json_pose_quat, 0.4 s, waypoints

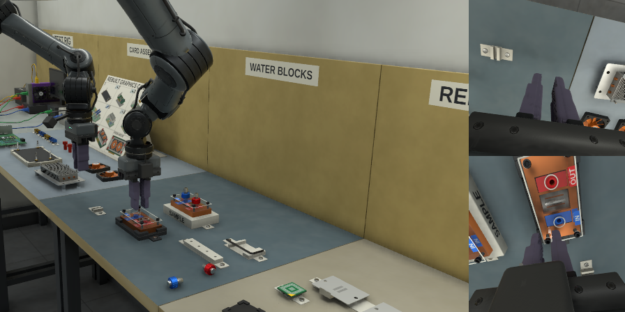R 311 55 49, 0 0 -100, -100 5 0, 16. L 251 284 103, 0 -1 -100, 0 100 -1, 18. Base. Camera -278 -1084 505, 59 76 -25, 79 -61 3
{"right": {"position": [0.311, 0.055, 0.049], "rotation": [0.002, 0.690, -0.724, 0.000], "gripper": 0.016}, "left": {"position": [0.251, 0.284, 0.103], "rotation": [0.001, -0.001, 1.000, -0.004], "gripper": 0.018}, "base": [0.000, 0.000, 0.000]}

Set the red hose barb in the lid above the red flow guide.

{"right": {"position": [0.310, 0.056, 0.049], "rotation": [0.001, 0.905, -0.426, -0.001], "gripper": 0.000}, "left": {"position": [0.251, 0.285, 0.103]}}
